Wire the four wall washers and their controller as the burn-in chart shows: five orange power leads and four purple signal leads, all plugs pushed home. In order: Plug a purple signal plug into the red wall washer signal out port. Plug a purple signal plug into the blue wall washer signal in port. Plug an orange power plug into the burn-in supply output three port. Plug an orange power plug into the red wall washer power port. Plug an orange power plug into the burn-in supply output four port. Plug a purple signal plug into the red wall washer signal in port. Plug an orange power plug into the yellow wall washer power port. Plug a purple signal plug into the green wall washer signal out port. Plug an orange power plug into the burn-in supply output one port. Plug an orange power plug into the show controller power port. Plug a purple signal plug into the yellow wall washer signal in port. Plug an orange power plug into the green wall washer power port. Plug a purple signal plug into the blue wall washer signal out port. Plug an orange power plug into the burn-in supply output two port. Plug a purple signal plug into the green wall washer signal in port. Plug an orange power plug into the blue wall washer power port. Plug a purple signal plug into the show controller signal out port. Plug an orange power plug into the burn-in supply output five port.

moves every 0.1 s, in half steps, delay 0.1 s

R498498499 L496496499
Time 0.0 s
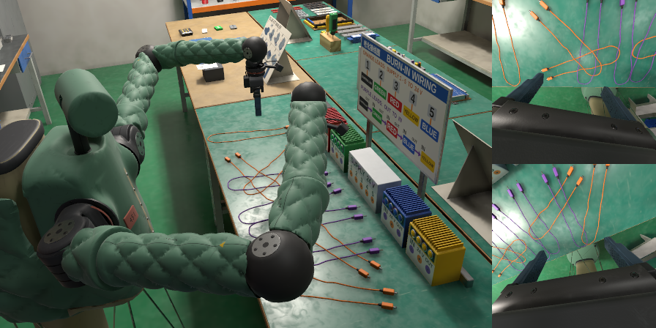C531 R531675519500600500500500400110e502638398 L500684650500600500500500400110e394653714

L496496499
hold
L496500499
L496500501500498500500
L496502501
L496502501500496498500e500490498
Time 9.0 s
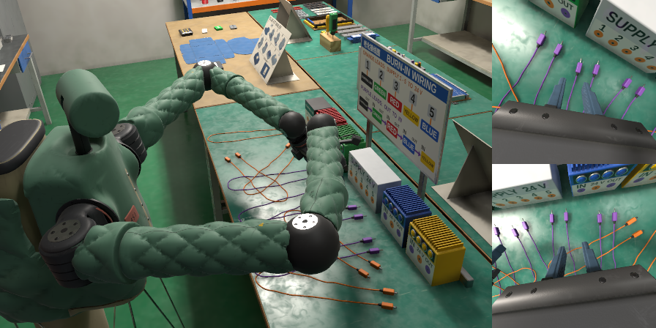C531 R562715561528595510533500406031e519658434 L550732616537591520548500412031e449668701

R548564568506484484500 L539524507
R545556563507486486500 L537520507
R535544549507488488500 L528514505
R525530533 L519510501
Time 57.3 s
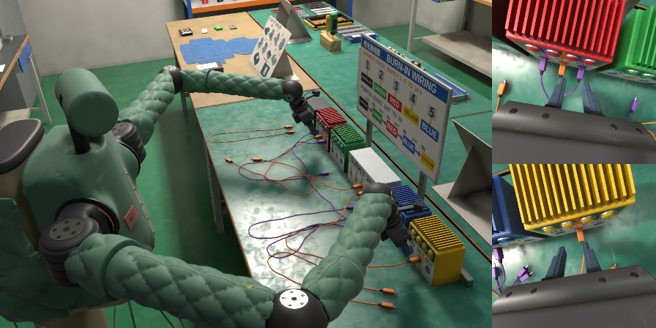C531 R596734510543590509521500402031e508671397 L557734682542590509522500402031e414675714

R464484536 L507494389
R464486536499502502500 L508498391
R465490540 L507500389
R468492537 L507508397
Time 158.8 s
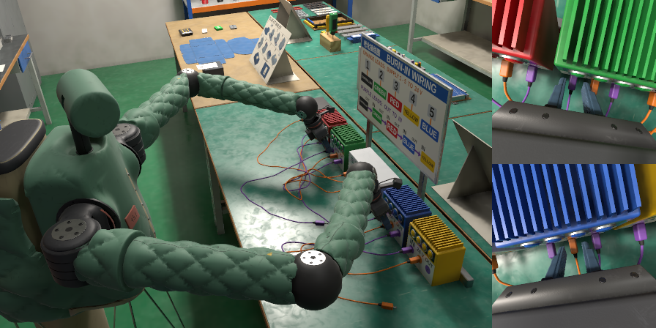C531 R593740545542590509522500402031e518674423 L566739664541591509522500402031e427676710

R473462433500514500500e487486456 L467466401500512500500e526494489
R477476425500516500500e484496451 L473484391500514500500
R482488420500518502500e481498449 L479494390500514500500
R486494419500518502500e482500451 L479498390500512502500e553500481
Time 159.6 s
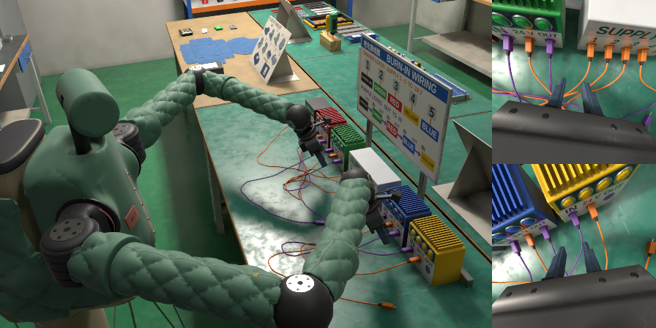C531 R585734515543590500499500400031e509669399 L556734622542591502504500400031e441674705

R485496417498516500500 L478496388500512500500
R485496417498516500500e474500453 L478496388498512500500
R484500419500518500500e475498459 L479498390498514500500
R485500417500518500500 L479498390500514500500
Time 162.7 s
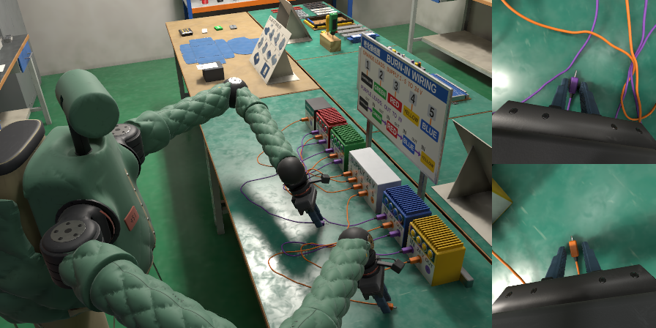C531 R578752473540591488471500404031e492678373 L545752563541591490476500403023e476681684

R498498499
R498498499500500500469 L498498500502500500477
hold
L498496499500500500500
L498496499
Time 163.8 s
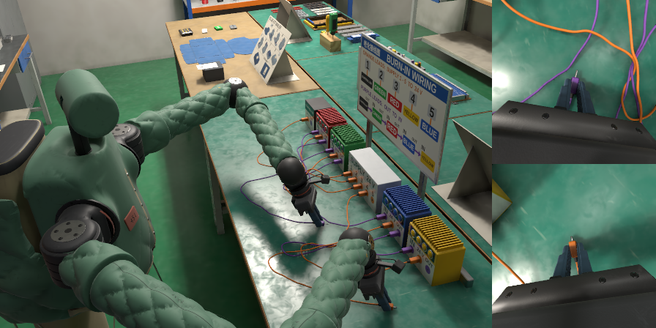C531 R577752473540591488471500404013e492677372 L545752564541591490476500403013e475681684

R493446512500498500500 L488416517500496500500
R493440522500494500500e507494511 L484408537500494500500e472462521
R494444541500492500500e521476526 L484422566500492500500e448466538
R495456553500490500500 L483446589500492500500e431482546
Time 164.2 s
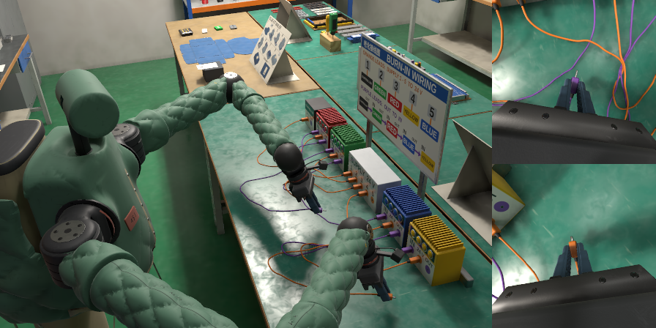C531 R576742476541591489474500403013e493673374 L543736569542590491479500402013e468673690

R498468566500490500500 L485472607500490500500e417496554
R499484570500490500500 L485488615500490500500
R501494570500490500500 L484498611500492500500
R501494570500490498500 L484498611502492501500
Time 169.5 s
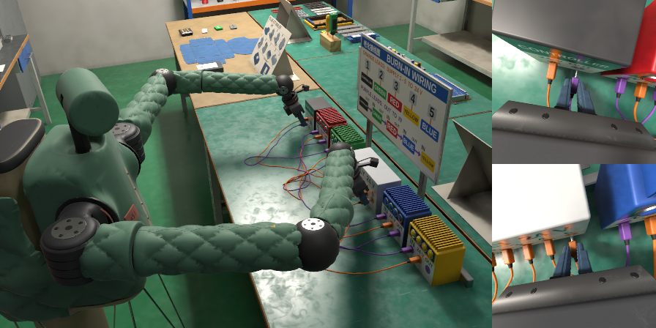C531 R586744579542590509522500402013e523678454 L551744728541591509522500402013e402678716

R517496502e502502526 L521496503
R521498503 L524498504e542500496
R521498503 L522498505e540494496
R519498503 L519498503
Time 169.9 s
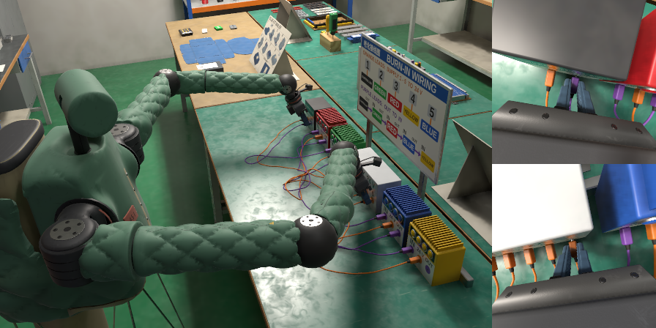C531 R588744580540591509522500402013e523677456 L555744729540591508522499402013e407678715

hold
hold
hold
R504498499 L502498500
R495498497 L496498499
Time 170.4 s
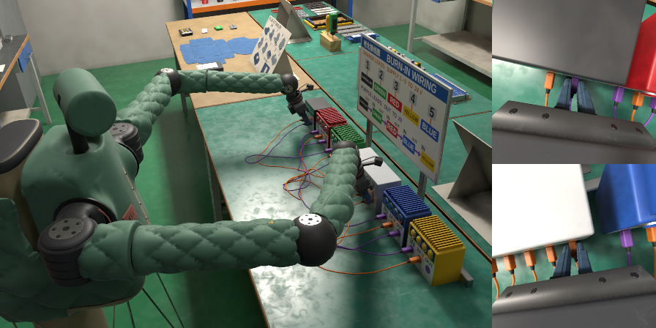C531 R588744580540591508521500402013e523677457 L555744729540591508522500402013e408678715

R493498498 L493498498
hold
hold
R495498495500500500518 L497496497500500500518
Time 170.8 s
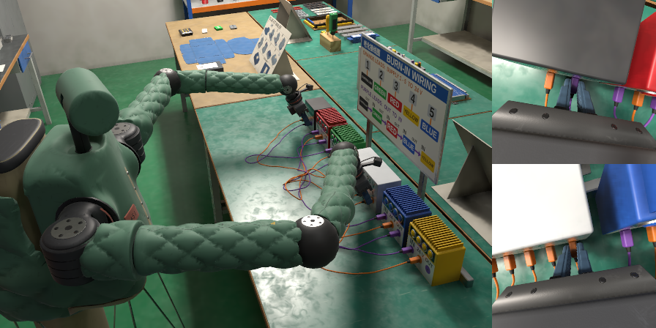C531 R588744580542590509522500402013e523677455 L555744729541591509522500402013e406678715

hold
hold
R498494499
R498492499 L495492497
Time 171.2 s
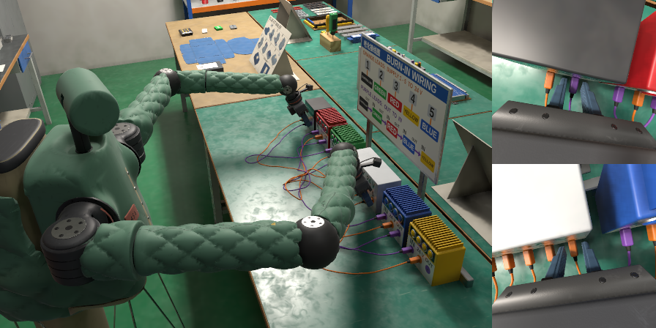C531 R588744579542590509522500402031e523677455 L555744729541591509522500402031e406678715

R491480496 L488474495
R482464492 L478452485
R473444484 L470432462
R467434475 L468422440
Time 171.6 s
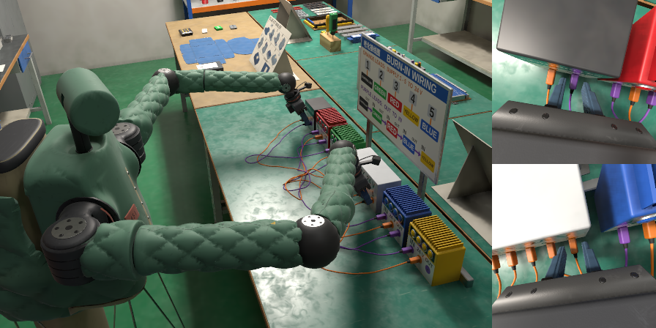C531 R585740579542590509522500402031e523674452 L552739727541591509522500402031e401678716

R465432468 L472428420
R464436462500500502540e496466474 L476434411500500500540
R467436457498500500540e494466468 L478442404500500500540e506500499
R466438455498500500540e493472465 L480444402500500500540
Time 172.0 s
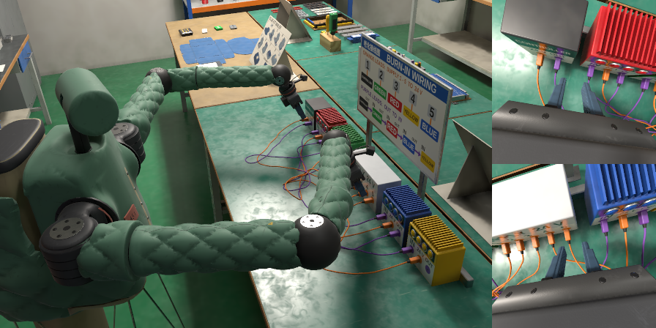C531 R579727572542590510522500402034e522666443 L547725711541591509522500402031e397678716

R466436453500500500540e493472463 L481444400500500500540
R465444451500500502540 L482448403500502500540
R466442455500500502529 L483448407500502500539
R469450458 L483454416
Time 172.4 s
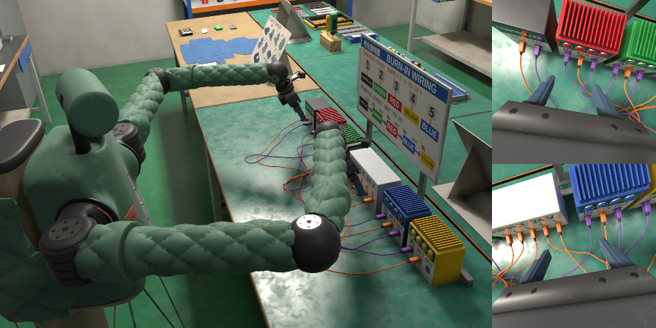C531 R572715563541591509522500402110e519660433 L543714691542590510522500402083e398677716

R475460467 L485462434
R483468473 L490472451
R490482486 L494484475
hold
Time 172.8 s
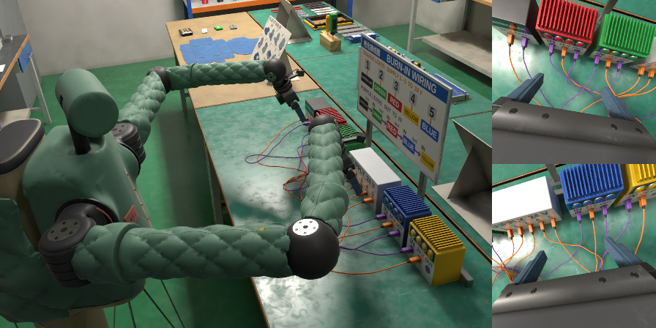C531 R568708557541591509522500402110e518657427 L541708679542590510522500402110e400676716

hold
L498496499
hold
hold
L497494497
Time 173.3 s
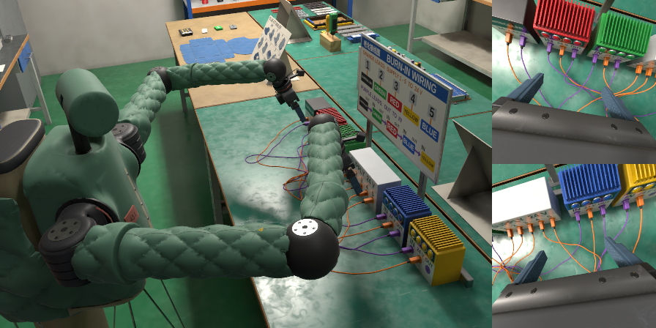C531 R568707556541591509522500402110e518657427 L541708679542590509522500402110e400676716

hold
hold
hold
hold
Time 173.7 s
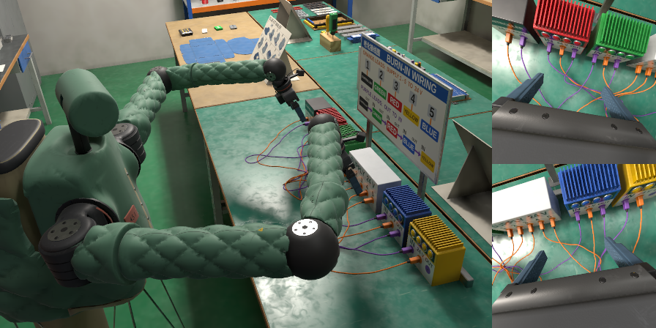C531 R568707556541591509522500402110e518657427 L540707679542590509522500402110e400676716

hold
hold
hold
hold
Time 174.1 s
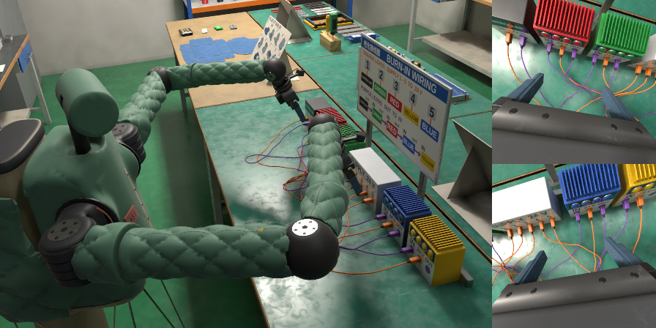C531 R568707556541591509522500402110e518657427 L540707679542590509522500402110e400676716

done
